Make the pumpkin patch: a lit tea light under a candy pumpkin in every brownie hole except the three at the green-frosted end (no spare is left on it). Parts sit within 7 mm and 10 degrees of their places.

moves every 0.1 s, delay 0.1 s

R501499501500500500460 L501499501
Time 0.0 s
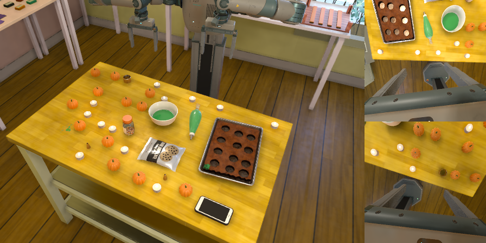C545 R452716614500600500404500527128e386661664 L548690559500600500404500527128e630639572

R502499500500502500460 L506499503
R503498499500505500460 L515499506
R505500497500509500460 L528499511
R507504495500514500460 L541499516
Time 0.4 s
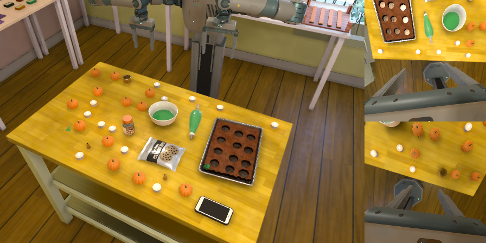C545 R453716613500600500405500532056e386661664 L551690560500600500404500527128e634640573

R509509493500518500469 L553499520
R510514491500522500500 L562499523
R511517490499524500500 L566499526
R511519490499525501500 L568500527
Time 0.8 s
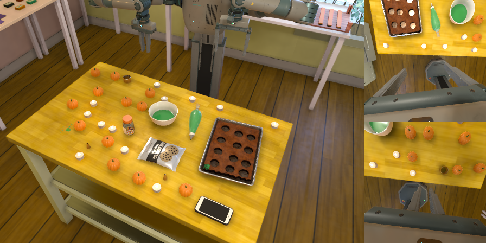C545 R455719611500600501413500550025e387662661 L567690566500600500404500527128e647642578

R510521490499525500500 L565500526e558511535
R510522490500525500500 L561500524
R510522490500525500500e506508485 L551499520
R510523490500524500500e508507484 L539499516
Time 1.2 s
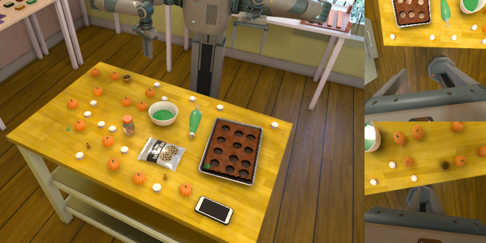C545 R459726607500600500431500573025e389665656 L588690574499600499404500527128e667646590

R510523490500524500500 L525499511
R509524490500525500500
R509524490499525500500 L505499503
R509525490499525500500 L501499502
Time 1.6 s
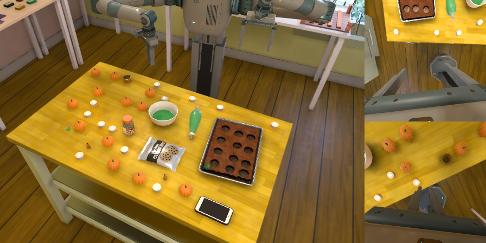C545 R462734604500600501455499589025e391668651 L597690577500600500404500527128e675649597

R510525490499525500500
R510525490499525500500
R510526490500524500500
R510527490500524500500
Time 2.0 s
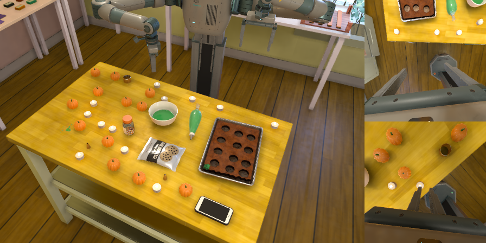C545 R465743600500600500483500598025e394673646 L597690578500600500404500527128e675649597

R510528491499523500500
R509527492499522500500
R507525494499518500500
R505522495499514499500
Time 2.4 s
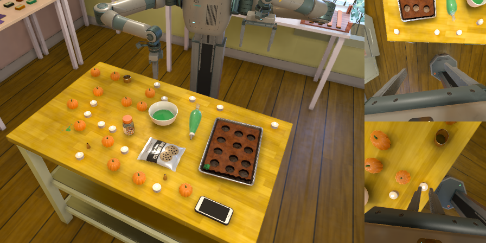C545 R469752596499600500509500600025e397679642 L597690577500600500404500527128e675649597

R503516497500509499500
R502509499
hold
hold
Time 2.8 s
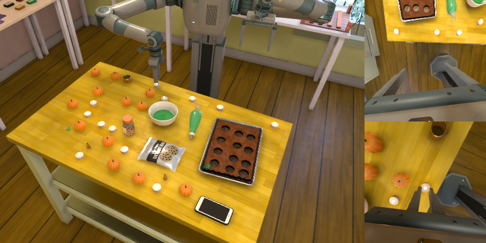C545 R470758595500600500519499598025e398683641 L597690578500600500404500527128e675649597

hold
hold
hold
R499498502 L499498502
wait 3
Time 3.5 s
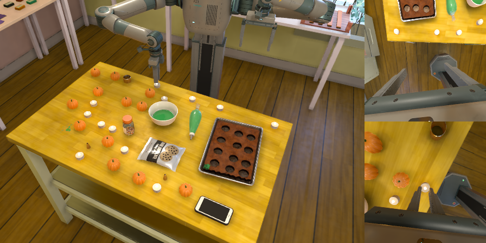C545 R470757595500600500519500598025e398683641 L597690578500600500404500527128e675649597

R500500501 L500499502
R500507501e501501499
R499515501499500501500
R499517502
R499515502
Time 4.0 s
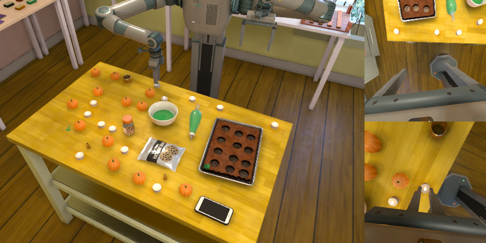C545 R470760595500600500519500598025e398683641 L597690578500600500404500527128e675648597

R500508501
hold
R500500501
R500499501500501500483
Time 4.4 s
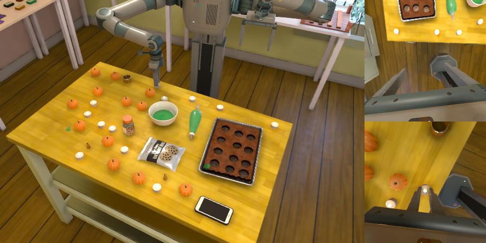C545 R470763595499600500519500598025e399685641 L597690578500600500404500527128e675648597

hold
hold
hold
R500498501
R500491500500500500497
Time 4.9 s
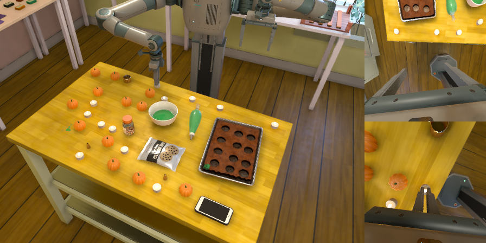C545 R470763595499600500520500598009e399685641 L597690578500600500404500527128e675648597

R501482496
R504472484500501500500
R507466471500502500500
R511465457500503500500
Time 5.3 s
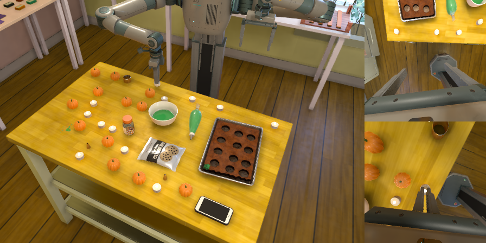C545 R470757592499600500521500598008e399683639 L597690578500600500404500527128e675648597

R513466446500504500500
R515469440500505500500
R515471437499506500500e537483461
R516474435499505500500e539483462
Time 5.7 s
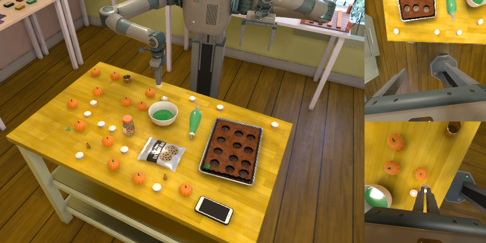C545 R475747574500600501525499597008e407677629 L597690578500600500404500527128e675648597

R515477434499505500500
R515481433499505500500
R516483433499506500500
R516486432499506500500
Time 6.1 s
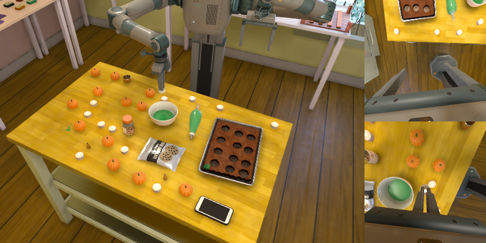C545 R480739552500600501531499595008e421672616 L597690578500600500404500527128e675648597

R516488433498506500500
R514493436498505500500
R512498443498504501500
R509505457498503501500
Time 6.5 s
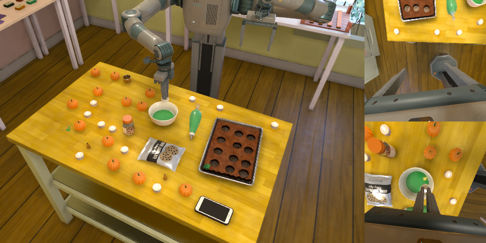C545 R486736529500600501537499593008e441670605 L597690578500600500404500527128e675648597

R506510471498502501500
R502509485
hold
hold
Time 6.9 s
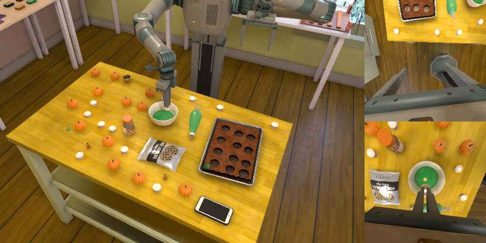C545 R488739519500600500540500592008e456671599 L597690578500600500404500527128e675648597

hold
R499500502
hold
hold
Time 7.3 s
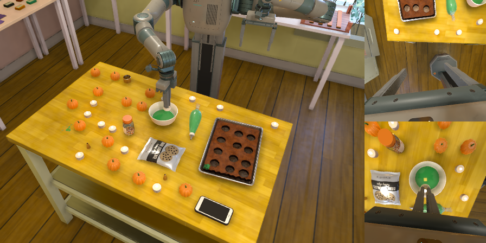C545 R488739519500600500539501592008e457671599 L597690578500600500404500527128e675648597

hold
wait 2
R499499502 B501503501
B505510505
B510521510
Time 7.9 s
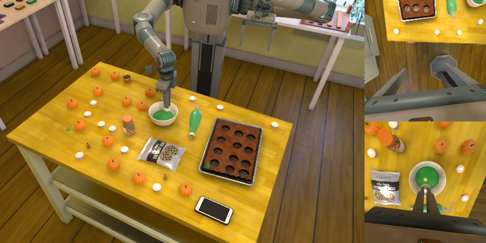C545 R488739519500600499539501592008e457671599 L597690578500600500404500527128e676648597

B514533515
B518543519
B522550523
B524555525
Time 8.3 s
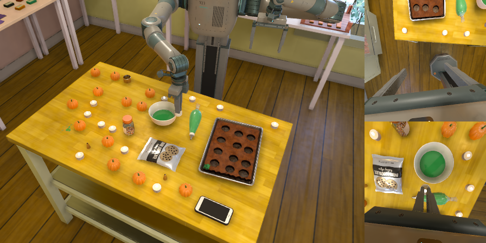C545 R506739508500600499536501593008e472672586 L613690571501600500403501523128e691648593

B525558527
B525559527
B524558527
B523555525
